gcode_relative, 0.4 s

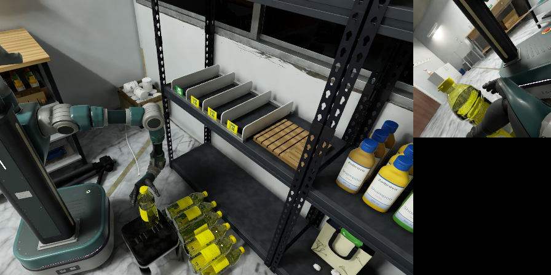R -95 -411 359, -98 -9 -17, -9 100 -1, 96, tips 15 -12 123, 21 106 124, 4 106 125, -13 107 121, -28 104 102. Base. Camera -889 -469 1360, 74 -22 -64, -27 -96 1

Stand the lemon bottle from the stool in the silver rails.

G91 G1 X-2.2 Y-11.7 Z2.9 A0.1 B-4.2 C-26.1 S96.0
